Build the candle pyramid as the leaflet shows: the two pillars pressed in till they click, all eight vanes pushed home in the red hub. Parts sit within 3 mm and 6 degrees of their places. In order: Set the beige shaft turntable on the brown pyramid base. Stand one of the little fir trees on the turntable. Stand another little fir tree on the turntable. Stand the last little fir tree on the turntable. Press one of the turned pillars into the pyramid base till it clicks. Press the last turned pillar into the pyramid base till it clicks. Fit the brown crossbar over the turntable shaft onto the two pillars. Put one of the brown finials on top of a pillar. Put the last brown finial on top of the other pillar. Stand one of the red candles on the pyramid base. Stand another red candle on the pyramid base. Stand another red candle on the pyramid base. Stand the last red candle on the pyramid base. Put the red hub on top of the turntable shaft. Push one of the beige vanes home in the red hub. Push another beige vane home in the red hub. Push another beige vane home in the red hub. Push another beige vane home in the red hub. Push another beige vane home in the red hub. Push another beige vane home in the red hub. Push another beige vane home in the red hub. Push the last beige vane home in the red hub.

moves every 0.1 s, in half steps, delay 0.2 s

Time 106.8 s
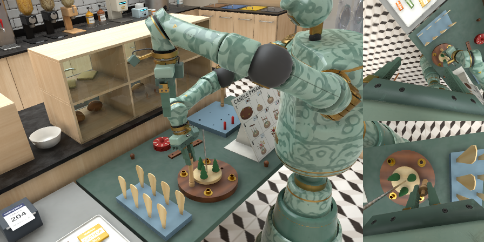C528 R496678495519597484438499421020e536616554 L485596449500600500509500600110e542556407

hold
hold
R500514500
R500504500
R500498500
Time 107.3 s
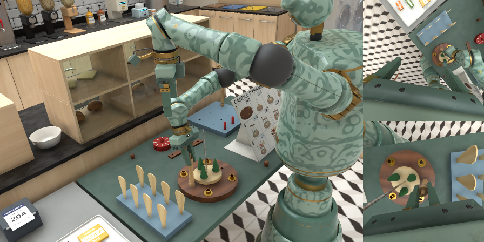C528 R496678495519597484438499421020e536616554 L486596449500600500509500600110e542556407

R500494500
hold
hold
R500494500500500500522
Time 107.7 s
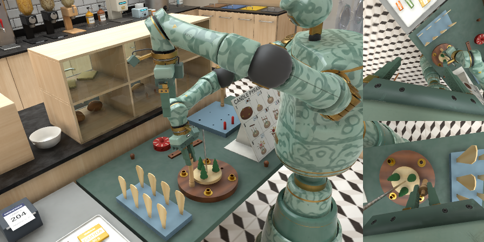C528 R496678495519597484438499422020e535616554 L485596449500600500509500600110e542556407

hold
hold
hold
hold
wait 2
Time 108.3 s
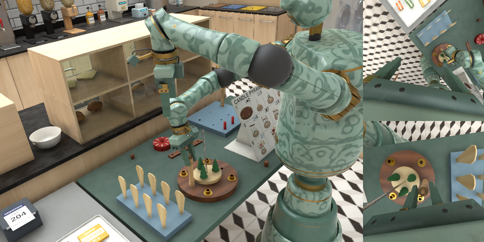C528 R495677495519597484438499422042e535615554 L485596449500600500509500600110e542556407

hold
hold
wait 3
R500482503500500500504
R497462502
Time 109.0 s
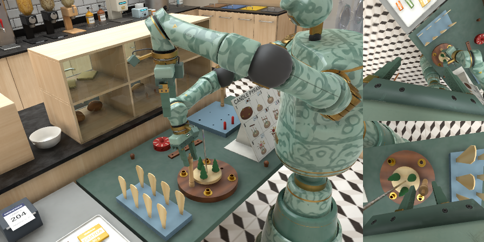C528 R495677495519597484438499422042e535615554 L485596449500600500509500600110e542556407

R494440505
R495430509
R502436524500498500500
R509454544500496500500
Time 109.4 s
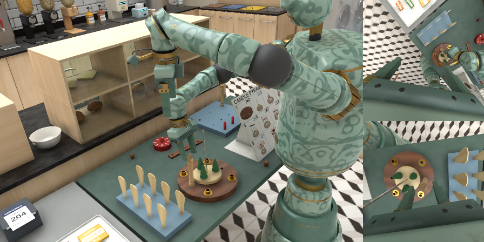C528 R494668496519597484438499422046e534612555 L485596449500600500509500600110e542556407

R518468570500492500500
R525476592500490500500
R530482604500490500500
R532486610500490500500
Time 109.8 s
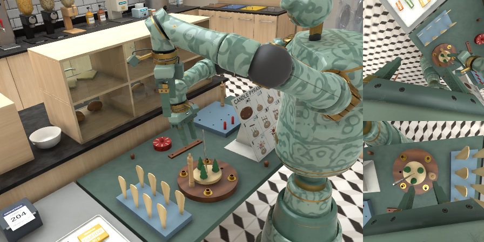C528 R497659507519597485441499419046e533606567 L485596449500600500509500600110e542556407

R533490609500488497500
R533492609500488497500
R533494609502490499500
R533494609502490499500e544498587
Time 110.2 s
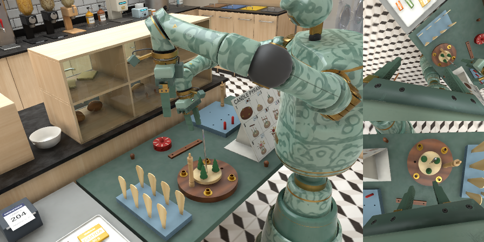C528 R504657529520597486447499415046e536604590 L485596449500600500509500600110e542556407

R533496609502490499500e549494584
R533498609500490497500
R533498609500488497500
R533498609502488499500
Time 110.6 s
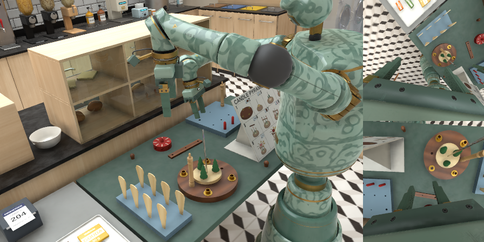C528 R511656551520597488453499412046e546603609 L485596449500600500509500600110e542556407

R533500609502490499500
R533500609502490499500
R533500609502490499500
R533500609500490500500
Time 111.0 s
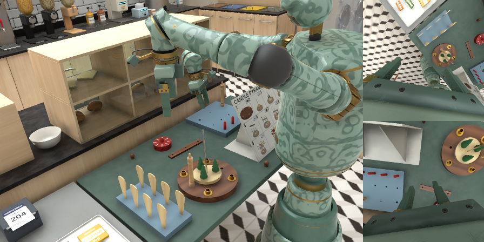C528 R518655573522597489460499408046e558600624 L485596449500600500509500600110e542556407

R533502609500490500500
R533502609502488499500
R532502607502488499500
R532502607502490499500
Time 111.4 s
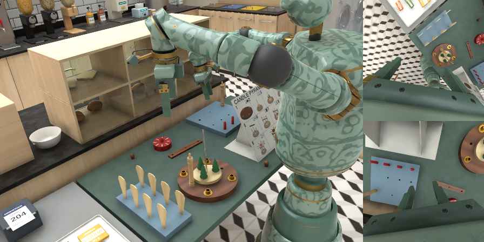C528 R525656596522597490467498406046e573597634 L485596449500600500509500600110e542556407

R532502607502490499500
R533504609502490499500
R533504609
R534506606502496499500
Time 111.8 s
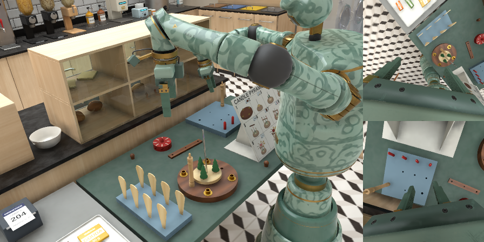C528 R532656618524597492474499403046e586596640 L485596449500600500509500600110e542556407

R534508606
R533510609
R533512609
R532512605
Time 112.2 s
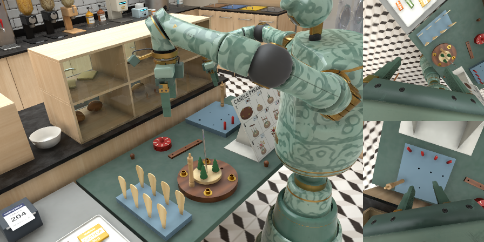C528 R540658643524597493477499403046e597596642 L485596449500600500509500600110e542556407

R532516597
R529520587
R522524562
R514524540
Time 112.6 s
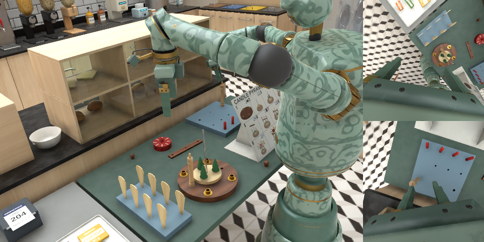C528 R546661661524597493477499403046e599596643 L485596449500600500509500600110e542556407

R507516518
hold
hold
hold
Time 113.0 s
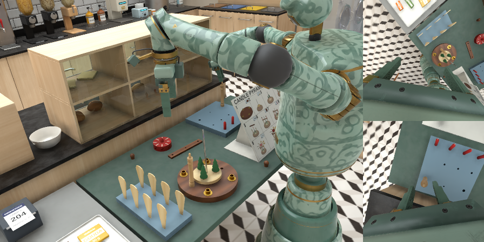C528 R548665668524597493477499403046e599598643 L485596449500600500509500600110e542556407

hold
hold
hold
R499498498
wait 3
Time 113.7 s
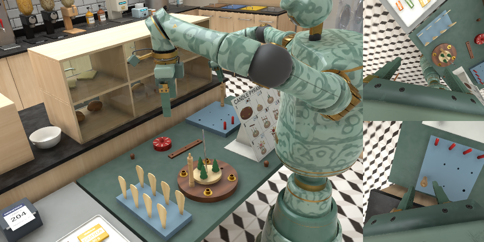C528 R548665668524597494477499403046e598598643 L485596449500600500509500600110e542556407

R504514499
R507530499
R509546498
R507552499
R506548498
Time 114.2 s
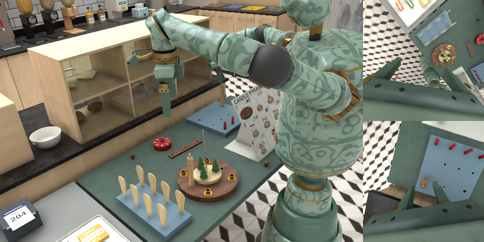C528 R549668668524597494477500403046e598598643 L485596449500600500509500600110e542556407

R506538498
R504520499
R503506500
hold
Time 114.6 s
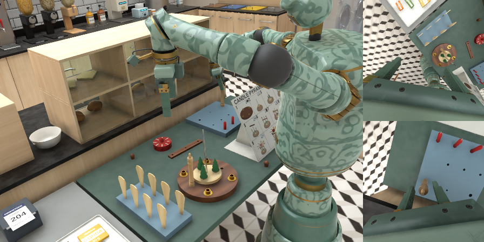C528 R550678668525597494477500403046e597601642 L485596449500600500509500600110e542556407

hold
R500498500500500500460
R500500500500500500460
R500500500500500500463
hold
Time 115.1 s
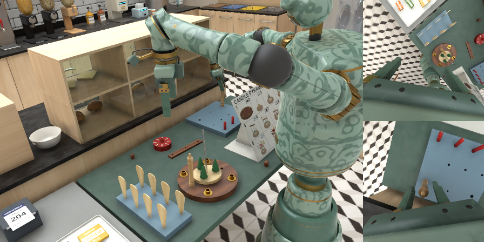C528 R550678668524597494477500403037e597601642 L485596449500600500509500600110e542556407

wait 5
R500486500
R500470500
R500454500
R500444497
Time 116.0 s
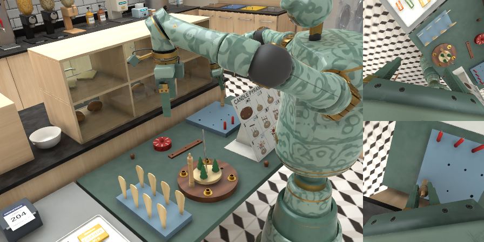C528 R550677668524597494477500403021e598600642 L485596449500600500509500600110e542556407

R492446481
R482456461
R469468433
R461474406
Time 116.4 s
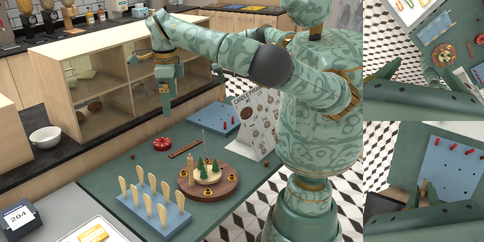C528 R549666665524597494477500403021e600598643 L485596449500600500509500600110e542556407

R458480393500498500500
R460486389498496501500e469490497
R464492388497494500500e467492493
R466492387497492500500
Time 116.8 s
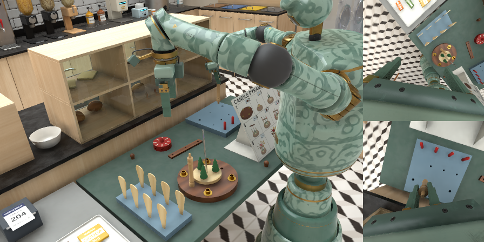C528 R541662649524597495477500403021e598597643 L485596449500600500509500600110e542556408

R470496386497490500500
R472498384498490501500
R476498383500490500500
R479500384500492500500
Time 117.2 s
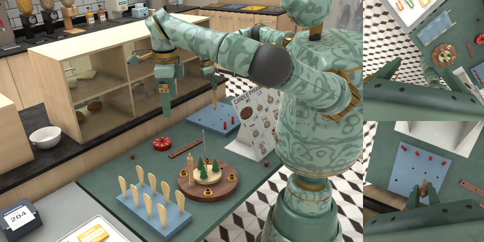C528 R533660623525597495484499401021e587597640 L485596449500600500509500600110e542556408

R480500383498492501500
R483502383497490500500
R486502383497490500500
R488504382498492501500e431508458
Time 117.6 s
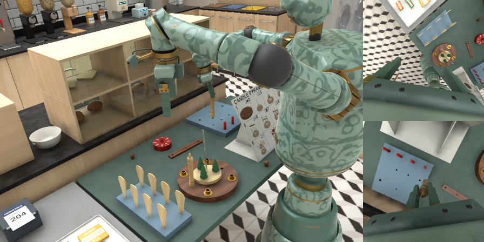C528 R529660602525597498489500401021e578598637 L485596449500600500509500600110e542556408

R492504381498492501500e431508452
R496504383500492500500
R499506383500490500500
R500508385498490501500
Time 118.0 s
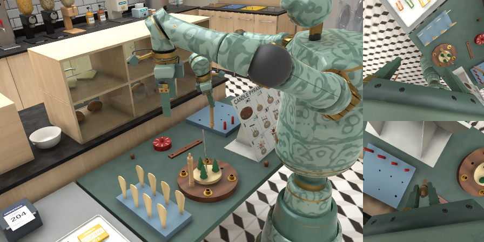C528 R526661578525597499496500400021e564600628 L485596449500600500509500600110e542556407

R504508384497492500500
R506510383499492498500
R509512383500490500500
R513516388498490501500
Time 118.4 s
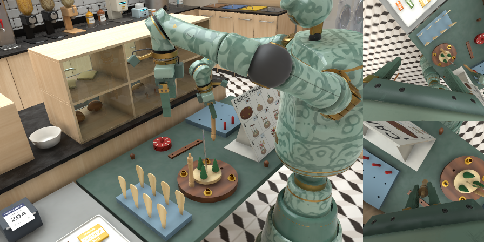C528 R526663554525597501503500400021e550603614 L485596449500600500509500600110e542556407

R516520392498492501500
R517524402498494501500
R515528429498496501500
R509526457
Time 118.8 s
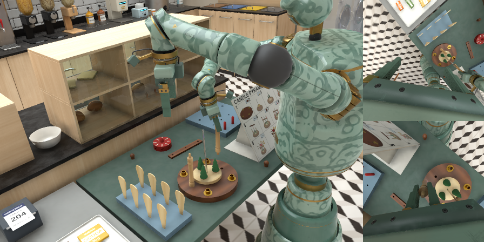C528 R528667528525597503510501400021e538609591 L485596449500600500509500600110e542556407

R505518483
R502506496500498500500
hold
R500498500500500500500
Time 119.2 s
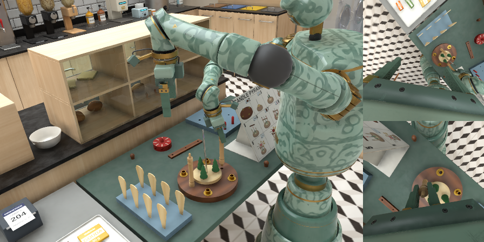C528 R530671520525597503511500401021e537612586 L485596449500600500509500600110e542556407

hold
R498504501
R498510501
R500514500
